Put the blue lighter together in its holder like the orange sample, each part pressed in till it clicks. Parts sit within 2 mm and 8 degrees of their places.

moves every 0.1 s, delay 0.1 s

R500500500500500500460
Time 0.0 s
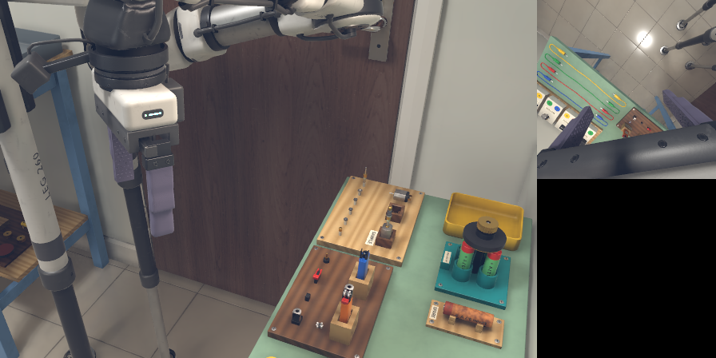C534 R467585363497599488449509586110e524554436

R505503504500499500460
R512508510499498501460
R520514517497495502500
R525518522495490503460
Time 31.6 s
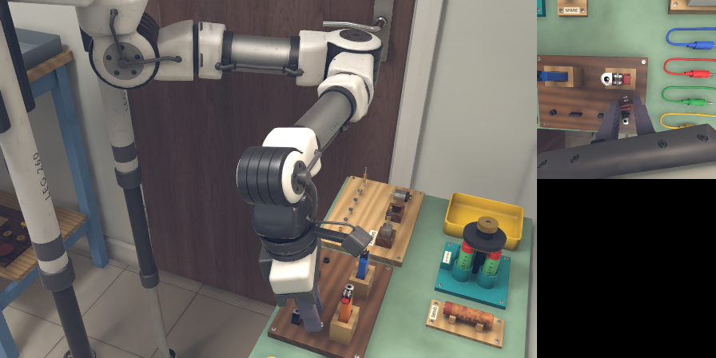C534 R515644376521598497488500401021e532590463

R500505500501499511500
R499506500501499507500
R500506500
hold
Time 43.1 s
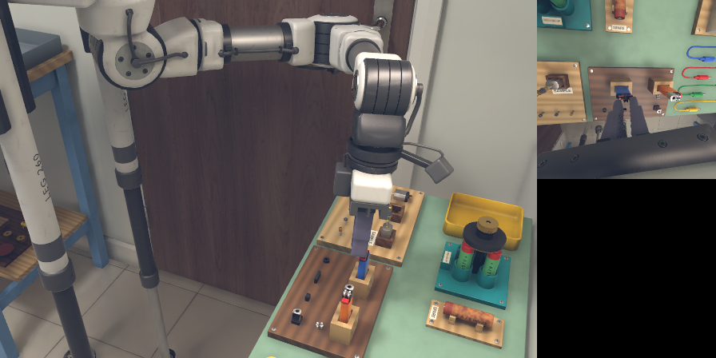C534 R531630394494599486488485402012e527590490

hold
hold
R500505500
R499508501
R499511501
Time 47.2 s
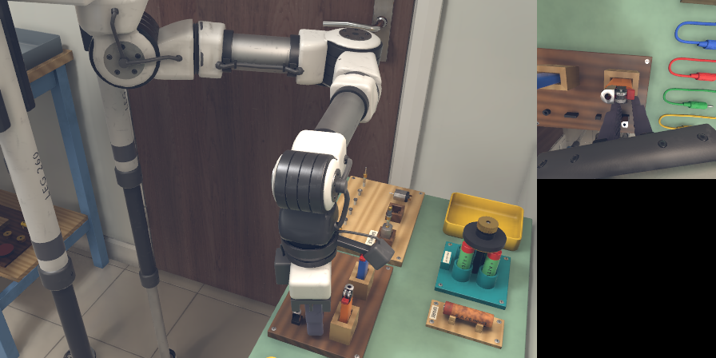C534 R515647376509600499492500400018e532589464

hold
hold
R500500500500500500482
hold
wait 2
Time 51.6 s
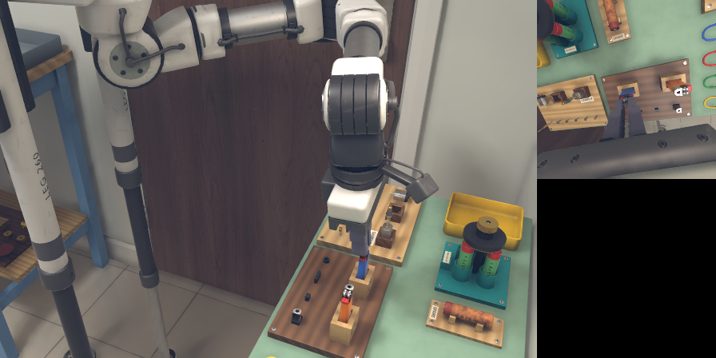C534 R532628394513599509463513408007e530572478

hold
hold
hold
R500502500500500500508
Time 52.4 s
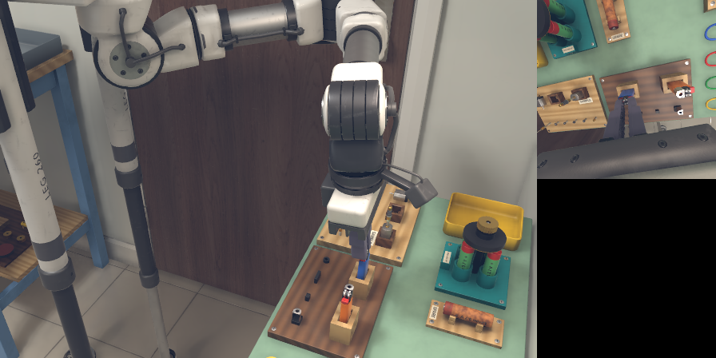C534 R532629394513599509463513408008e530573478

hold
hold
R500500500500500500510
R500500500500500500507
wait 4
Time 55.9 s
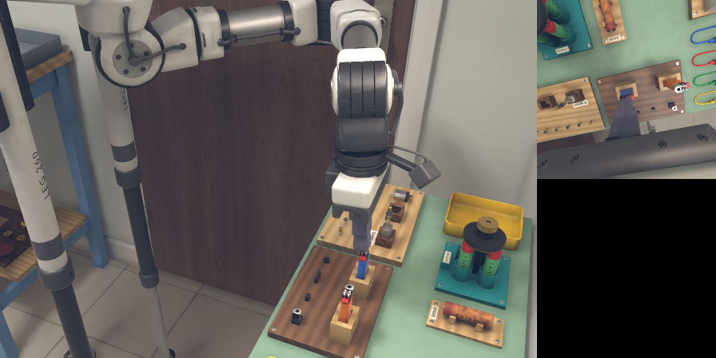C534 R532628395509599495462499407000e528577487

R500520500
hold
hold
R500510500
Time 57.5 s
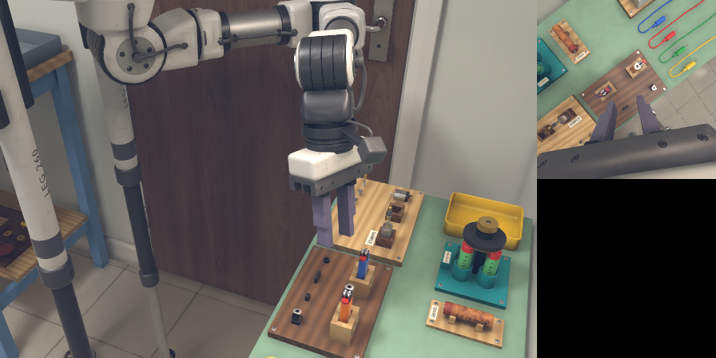C534 R521622391510595471423488437032e525584496

R489503493493517497500
R490504492493517497500
R491505492492517497500
R491506492492517497500
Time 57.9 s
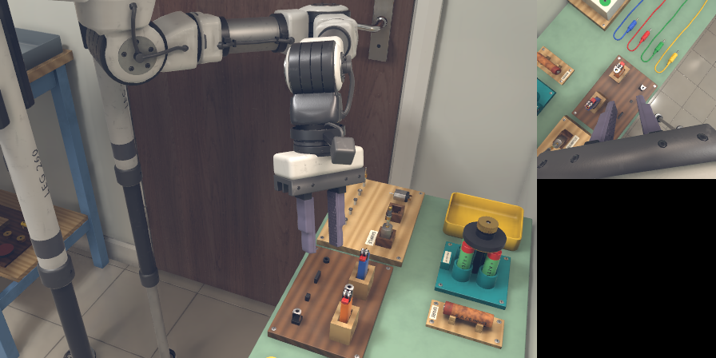C534 R517624388505591459410487459032e523590499

R491506492492517497500
R492506491492517497500
R492507491492517497500e495523504
R493508492492517496500
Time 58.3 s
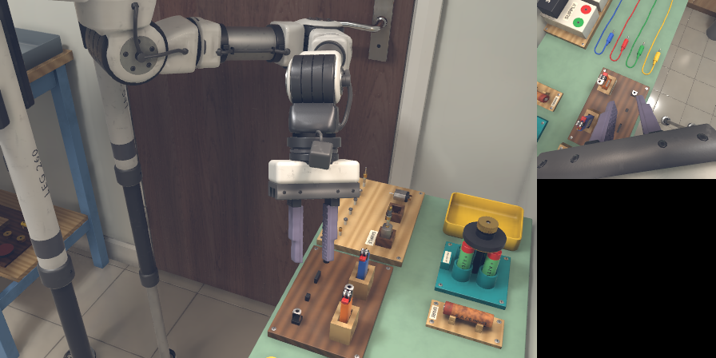C534 R513626384498586448402488484032e521598502

R493509492492517496500
R494509493492517497500
R495511493492517497500
R496512494492517497500
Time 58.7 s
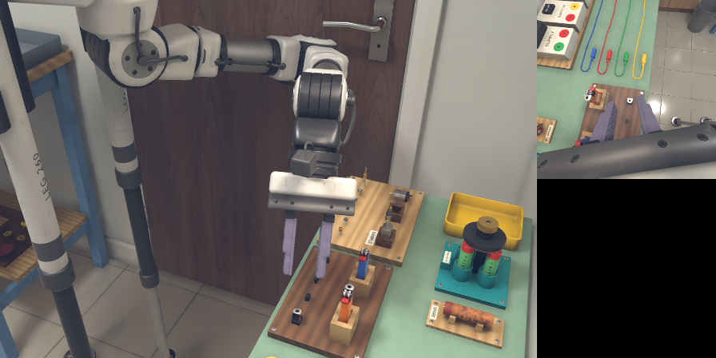C534 R511630381489580440401493509032e518607503

R496513495493517497500
R497517497494515497500
R498521498495512497500
R499521499496507498500
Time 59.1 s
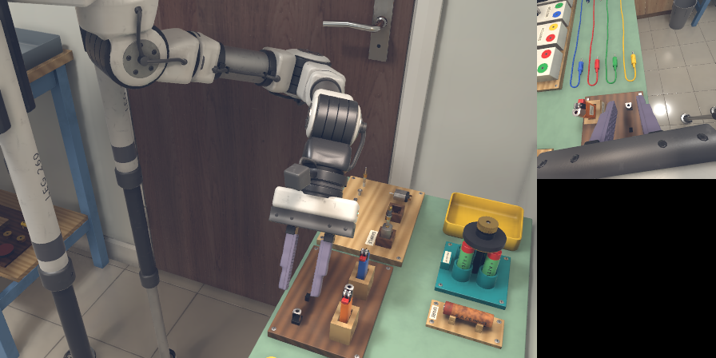C534 R510637379479575437405499531032e515614504

R500517499
R500510500500501500500
hold
hold
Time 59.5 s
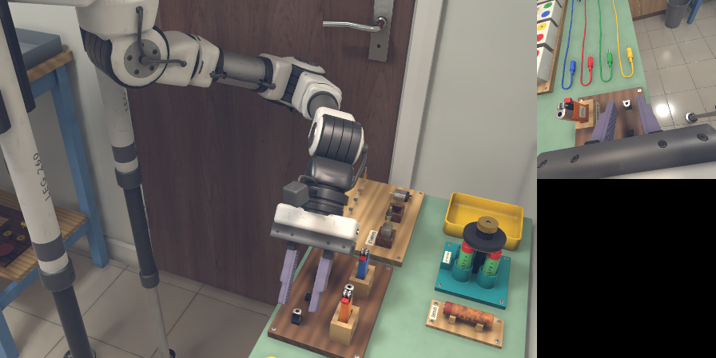C534 R510642379477574437406500534032e513617504

hold
R500503500501499500491
R500506501
R500508501
R501508501
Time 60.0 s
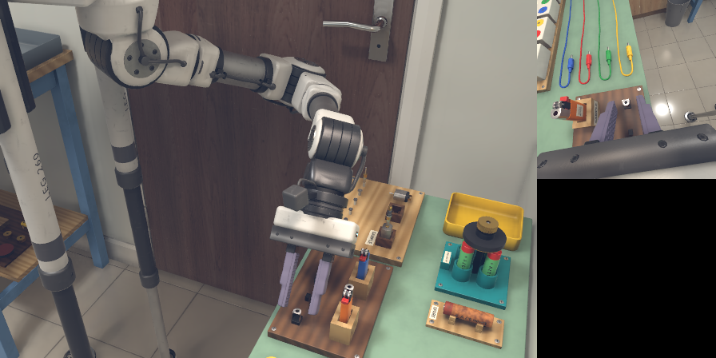C534 R510644379478574437406500533026e513618504

hold
hold
hold
R499500500500500500477
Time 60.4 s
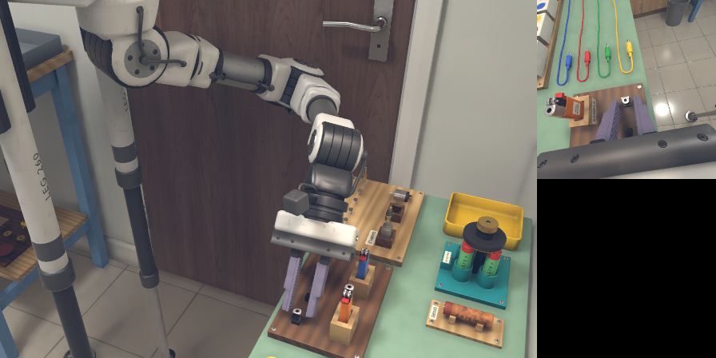C534 R510645379478574437406500533023e512618505

hold
hold
hold
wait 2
R500490500
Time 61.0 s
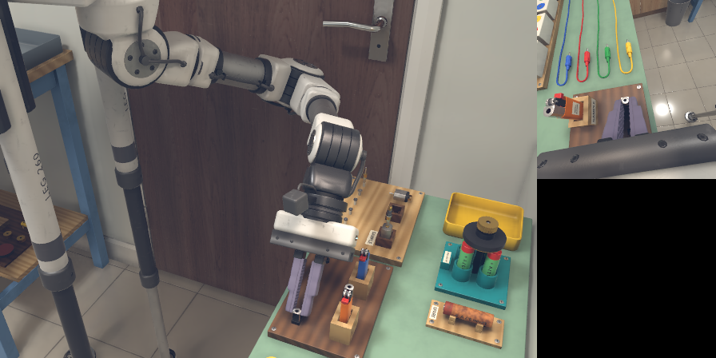C534 R510645379478574437406500533010e512618505

R501479500
R502465501
R506457504e509481498
R516458511
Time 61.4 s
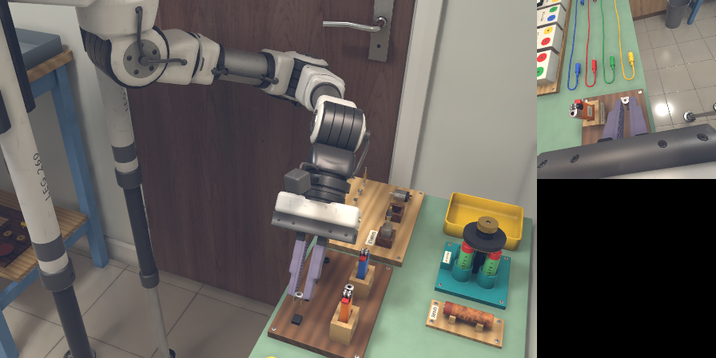C534 R511632380478575437406500533010e516612504

R527466518
R537478525
R541489528
R540498528500501500500
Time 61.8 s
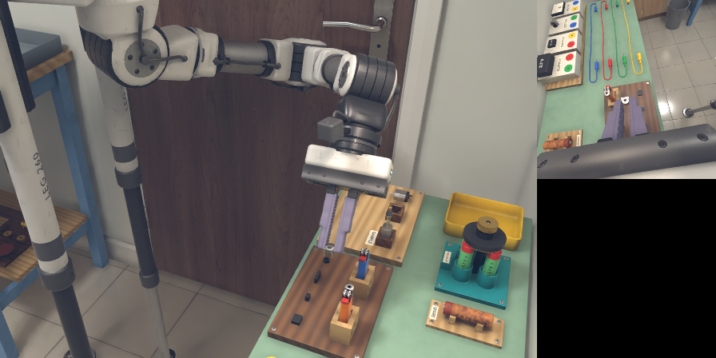C534 R524622390478574437406500533010e514607509

R536503525
R523509516
R511512507
R502510501
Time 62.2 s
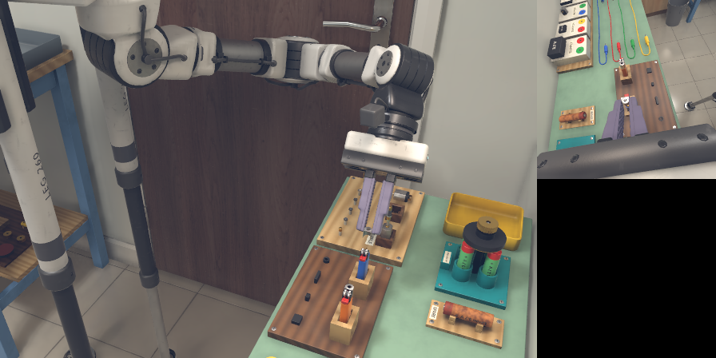C534 R534625397477574437406500534010e511609512

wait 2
R500500500
hold
R499501499
R498502498
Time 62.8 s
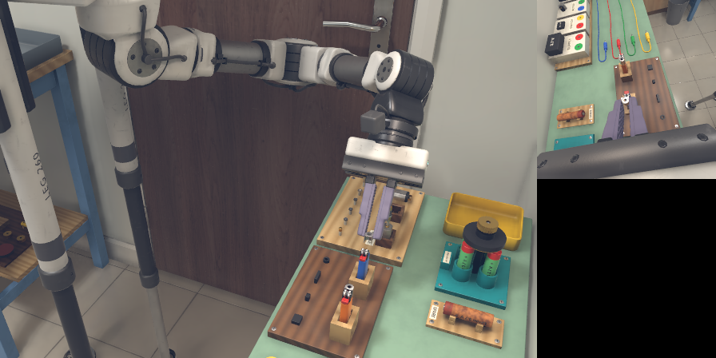C534 R534626397477574437406500534010e511609512

R499502498
R500502499
R500504500
R500505500
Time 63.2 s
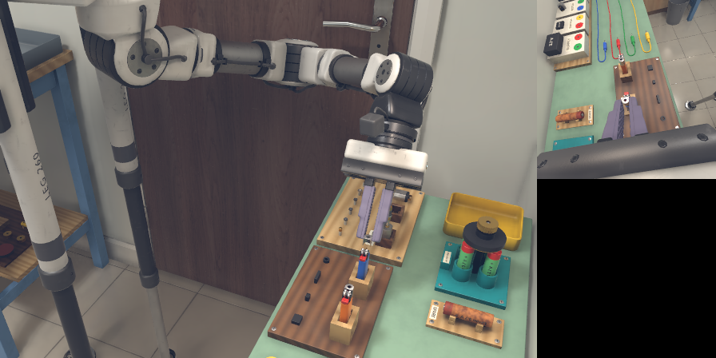C534 R534627397477574437406500534010e511610512

R500506500
R500506500
R500506500
R500505500
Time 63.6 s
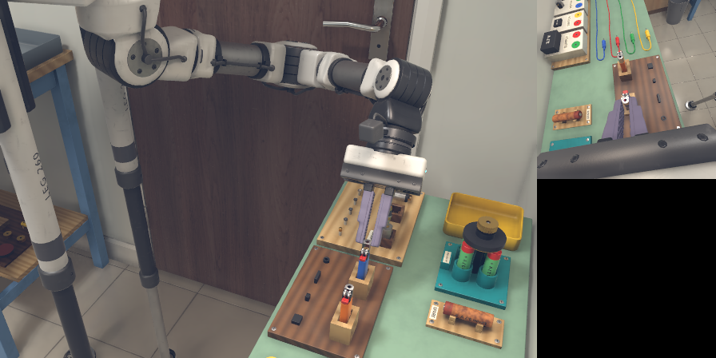C534 R534629397477574437406500534010e511611512

R500503500
hold
R500501500
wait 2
R500503500
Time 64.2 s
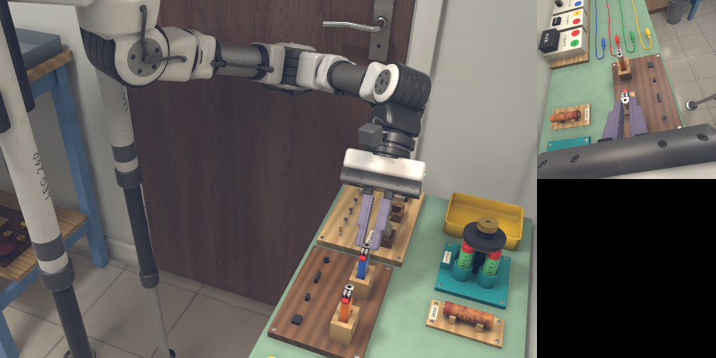C534 R534630397477574437406500534010e510612512

R500505500
R500506500
hold
hold
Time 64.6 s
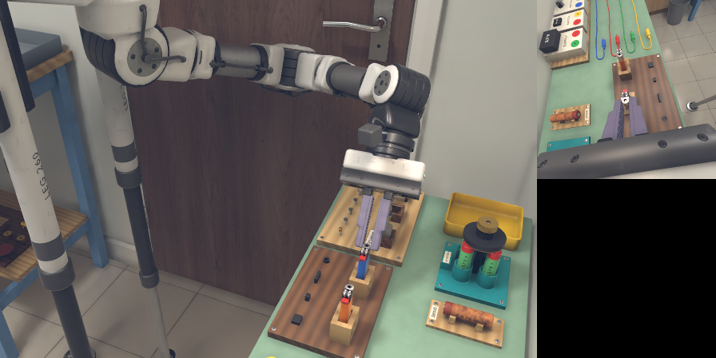C534 R534631397477574436406500534010e510613512

R500503500
R500500500
R500498500
R500496500
hold
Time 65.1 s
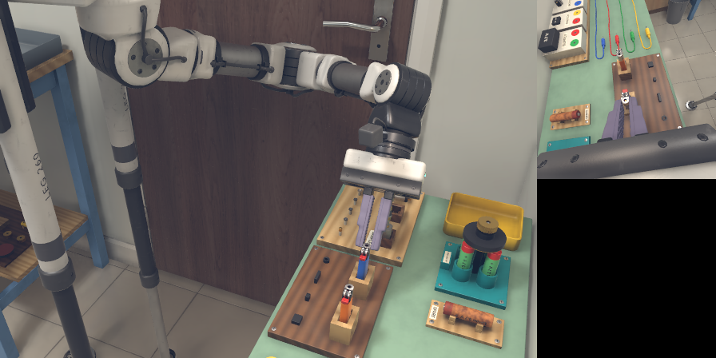C534 R534630397477574437406500534010e511611512

hold
hold
R500502500
R500504500
hold
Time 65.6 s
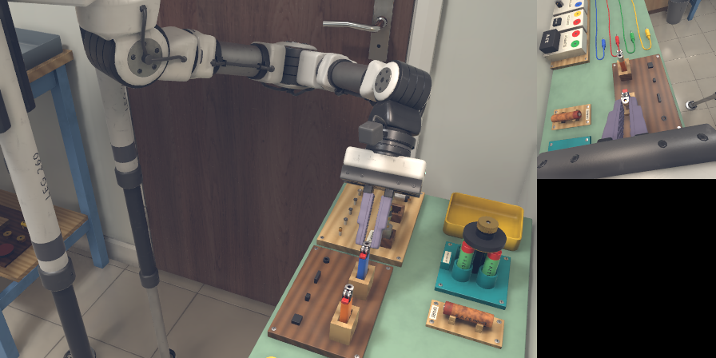C534 R534630397477574437406500534010e510612512

R500501500500500500510
hold
hold
hold
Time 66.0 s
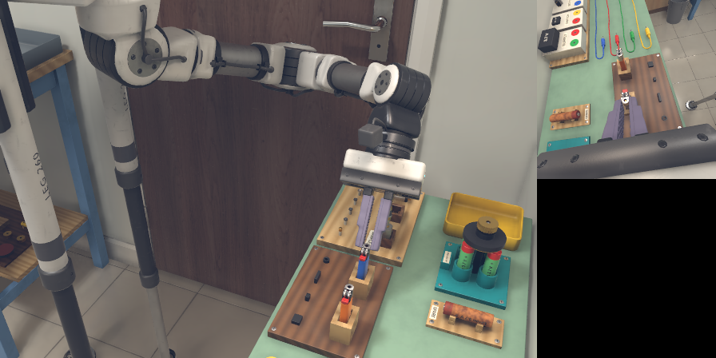C534 R534631397477574437406500534016e510612512

hold
hold
R500491502500498500500
R500481504500496500540
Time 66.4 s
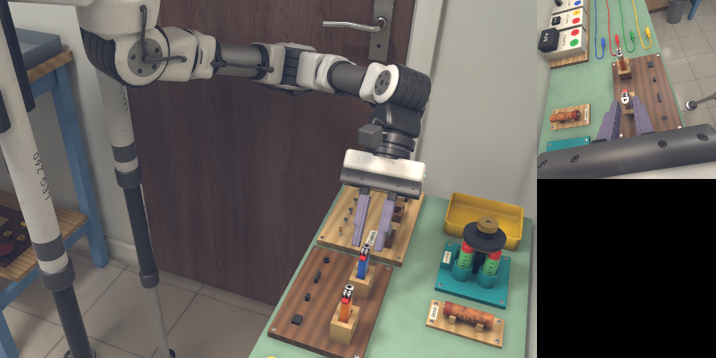C534 R534629397478574437406500533020e510611512

R497471509500492500540
R494466513500489500540
R490466516500488500540e490487518
R488470516500490500540
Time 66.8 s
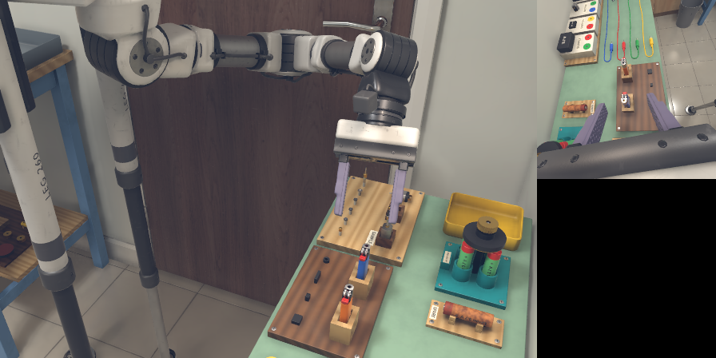C534 R532616402487575435402500519077e508605518

R490478513500493501533
R493485509500496501500
R496493504
hold
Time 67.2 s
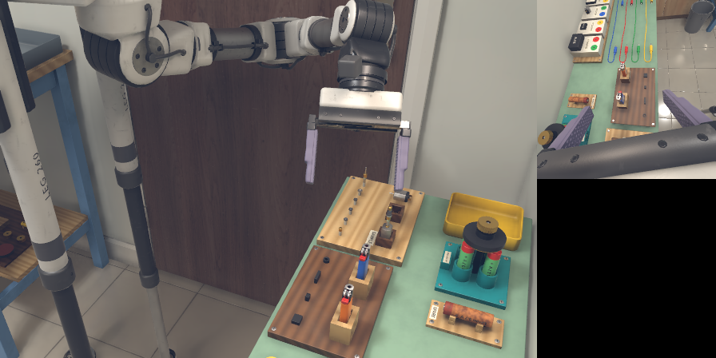C534 R528609406491574434401500512110e505602522

R500500500
hold
hold
hold
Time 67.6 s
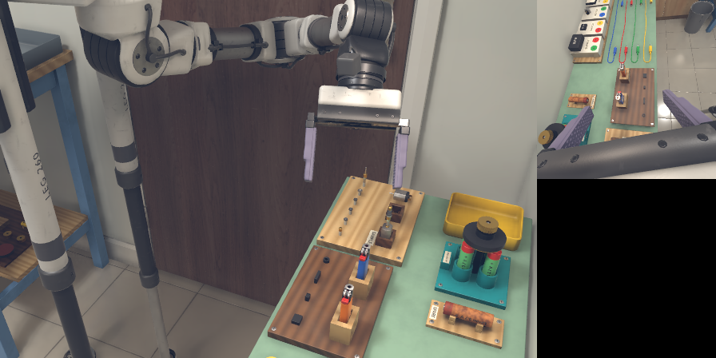C534 R528609406491574434401499513110e505602522

hold
hold
hold
hold
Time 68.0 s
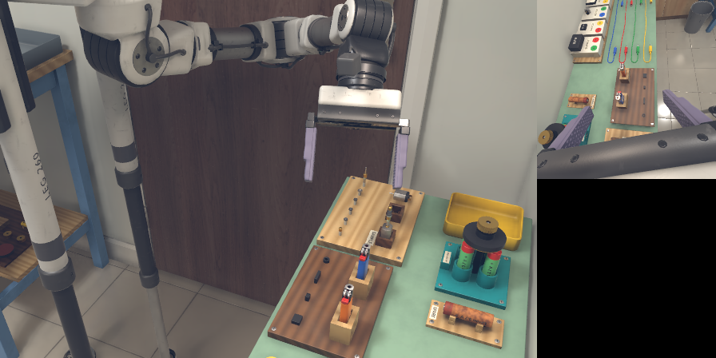C534 R528609406491574434401499513110e505602522

done
